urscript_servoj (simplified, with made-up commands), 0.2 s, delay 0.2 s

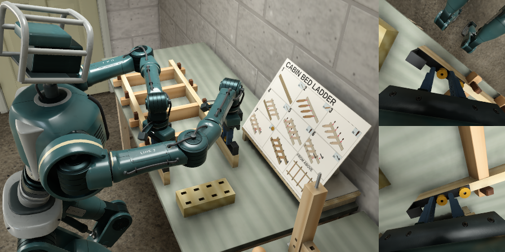R joints 88 5 -81 53 83 -96 -124, 575 -26 78, 0 0 -100, 14 99 0, 32. L joints 94 12 -89 112 94 -90 126, 324 -24 78, 0 0 -100, -43 90 0, 32. Torso joints 269. Base. Camera 66 -1011 964, 28 75 -60, 94 -35 0
right: servoj([1.5427, 0.0817, -1.4184, 0.9291, 1.4555, -1.6739, -2.1644])
right: rq_move(180)
left: servoj([1.6400, 0.2103, -1.5594, 1.9572, 1.6414, -1.5736, 2.1966])
left: rq_move(180)
set_torso([0.269])
set_base([0.000, 0.000, 0.0000])

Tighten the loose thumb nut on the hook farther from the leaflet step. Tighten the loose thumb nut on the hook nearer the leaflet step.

right: servoj([1.5400, 0.0790, -1.4114, 0.9257, 1.4497, -1.6785, -2.6050])
right: rq_move(254)
left: servoj([1.6423, 0.2170, -1.5624, 1.9613, 1.6436, -1.5619, 2.6325])
left: rq_move(254)
set_base([0.000, 0.000, 0.0003])
